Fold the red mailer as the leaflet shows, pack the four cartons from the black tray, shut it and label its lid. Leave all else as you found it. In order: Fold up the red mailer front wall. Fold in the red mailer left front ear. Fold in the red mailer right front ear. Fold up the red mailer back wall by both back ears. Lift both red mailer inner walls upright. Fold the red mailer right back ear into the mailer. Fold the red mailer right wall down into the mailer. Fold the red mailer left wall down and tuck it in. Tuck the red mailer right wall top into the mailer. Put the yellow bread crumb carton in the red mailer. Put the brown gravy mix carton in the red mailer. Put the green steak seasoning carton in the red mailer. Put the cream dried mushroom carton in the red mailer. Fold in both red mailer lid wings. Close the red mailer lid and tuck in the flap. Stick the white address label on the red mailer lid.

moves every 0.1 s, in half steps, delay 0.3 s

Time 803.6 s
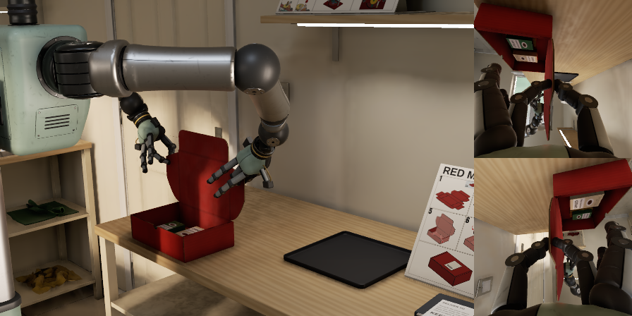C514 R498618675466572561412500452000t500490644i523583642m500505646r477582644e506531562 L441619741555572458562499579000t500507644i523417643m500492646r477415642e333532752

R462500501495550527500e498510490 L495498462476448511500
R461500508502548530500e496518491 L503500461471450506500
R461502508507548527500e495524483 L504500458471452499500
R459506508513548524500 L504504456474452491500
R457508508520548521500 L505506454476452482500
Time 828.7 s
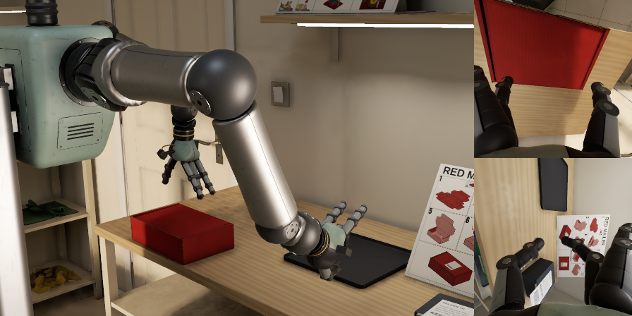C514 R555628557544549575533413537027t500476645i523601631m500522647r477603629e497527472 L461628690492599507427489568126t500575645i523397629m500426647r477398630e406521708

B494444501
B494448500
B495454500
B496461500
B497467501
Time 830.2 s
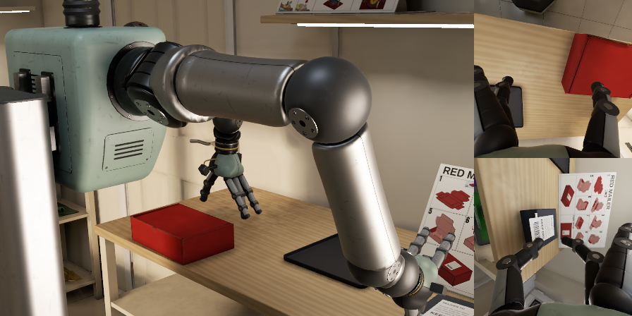C514 R582627519544549575533413537027t500476645i523601631m500522647r477603629e525527433 L488628651492599507427489568126t500575645i523397629m500426647r477398630e433521668

hold
R496528503510502490500
R498560502521502480500
R498576502524502477500
R500572502524502477500
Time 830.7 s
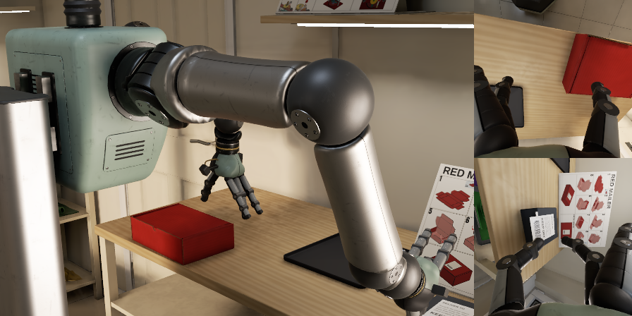C514 R582632518546543577529410533027t500476645i523601631m500522647r477603629e527530434 L488628650492599507427489568126t500575645i523397629m500426647r477398630e434521668

R502556508521502480500
R503538514519502482500 L496498499
R505528515517502482500e488592541
R507522515513502485500e479580530
R503514507509502492500
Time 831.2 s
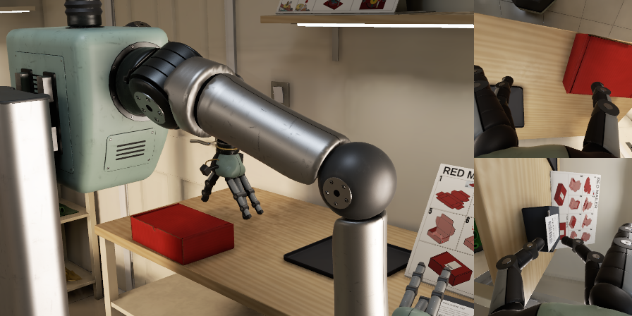C514 R584646520552520583514402515027t500476645i523601631m500522647r477603629e536560451 L488628650492599507427489568126t500575645i523397629m500426647r477398630e434521668

hold
R500498500
hold
hold
hold
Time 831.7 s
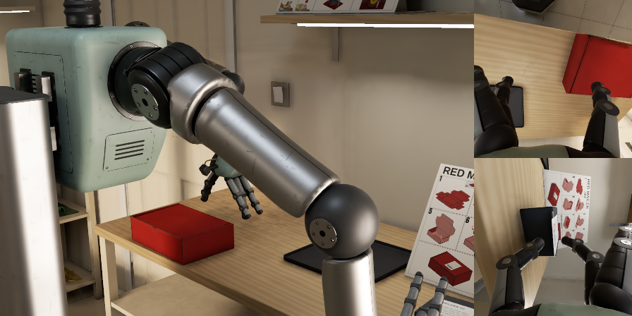C514 R586650522554511584507401508027t500476645i523601631m500522647r477603629e533571455 L488628650492599507427489568126t500575645i523397629m500426647r477398630e434521668

R501498506t500503500i500502498m500496500
R506498511t500505500m500494500
R511498512e498506500
R511498512t500505500i500502498m500495499e496510499
R508500511t500505500e496508501
R507500513500500498500t500505499i500501499m500491497r500499501e499508504
R509498513t500501500i500502498m500499500r500500499e499508504
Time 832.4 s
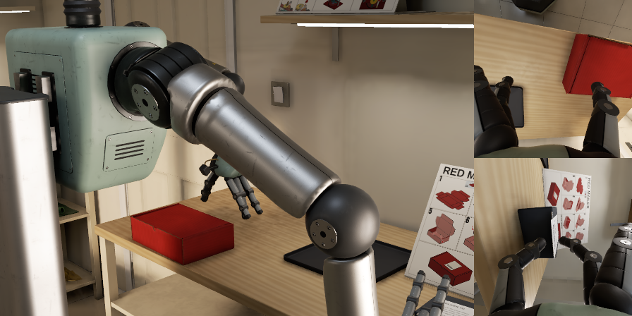C514 R588650524554510583507401508017t500481645i523600631m500516647r477603629e532572455 L488628650492599507427489568126t500575645i523397629m500426647r477398630e434521668

R508498511t500502499m500498499r500499500e498506502
R503498506t500500501i500504496m500503501r500501499
R498498502
Rm500502501
Ri500503498
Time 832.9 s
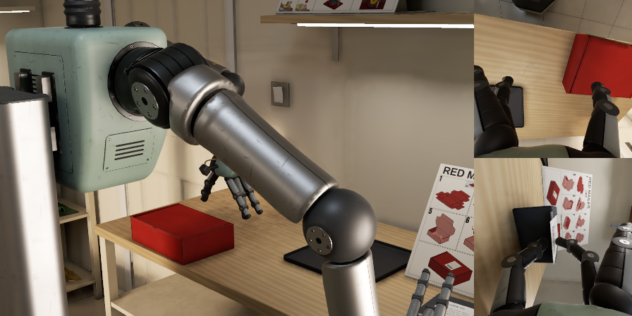C514 R591650527554510583506401508009t500484644i523599632m500512645r477602629e532573455 L488628650492599507427489568126t500575645i523397629m500426647r477398630e434521668

hold
Ri500503497
hold
Ri500501499
R498498498
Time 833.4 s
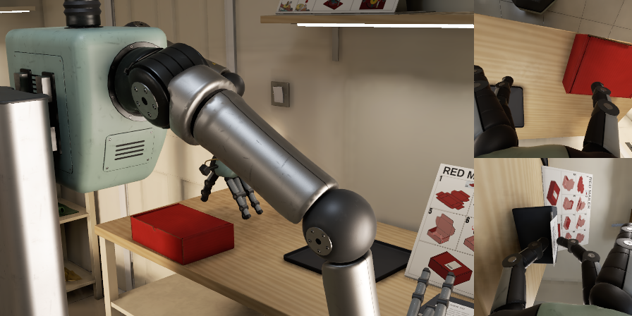C514 R590650527554510583507401508012t500484645i523602630m500514646r477603629e532573455 L488628650492599507427489568126t500575645i523397629m500426647r477398630e434521668

hold
R498496500
hold
Rt500505499m500497500
Rt500506499m500496500
Rm500496500
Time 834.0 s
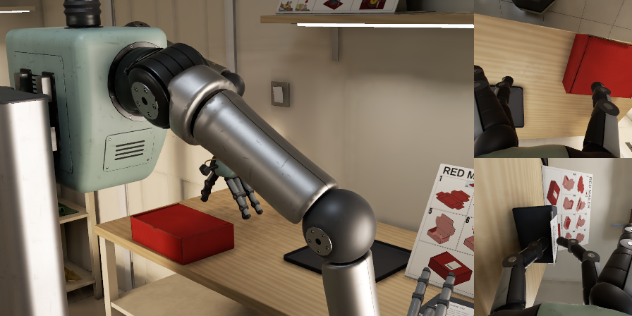C514 R591650527554510583507401508012t500484645i523603629m500514646r477603629e532573455 L488628650492599507427489568126t500575645i523397629m500426647r477398630e434521668

Rt500505500m500495500
Rt500504500m500495500
Rt500504500m500495500
Rt500503499m500495498r500499501
Rt500510495i500495504m500484491r500495504
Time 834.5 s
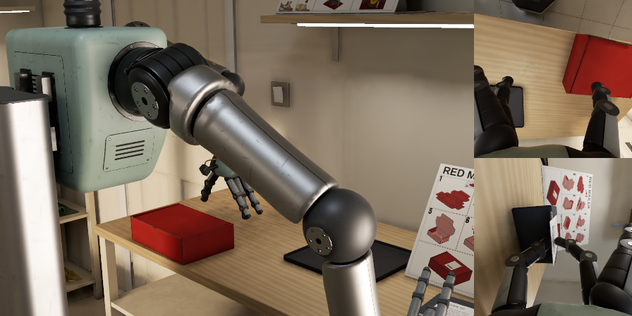C514 R591650527554510583507401508001t500490645i523603629m500509646r477603629e532573455 L488628650492599507427489568126t500575645i523397629m500426647r477398630e434521668

Rt500517491i500494505m500474484r500494505
Rt500519489i500494505m500472482r500494505
Ri500494505r500494505
R493500495i500494505r500494505
R486498489i500493505r500493505
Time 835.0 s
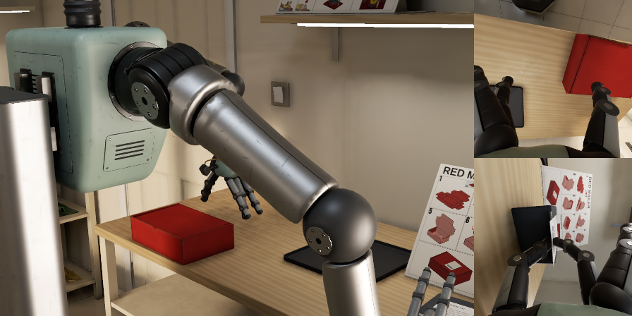C514 R591650527554510583506401508000t500493644i523598632m500506646r477599632e532573455 L488628650492599507427489568126t500575645i523397629m500426647r477398630e434521668

R480498481i500493504r500493504
R475498474i500493504r500494504
R477484478498500502500t500517491i500493504m500471482r500493504e493482477
R481464485497500505500t500515492i500493504m500470481r500493504
R488438490493500505500t500514493i500493504m500469480r500496502
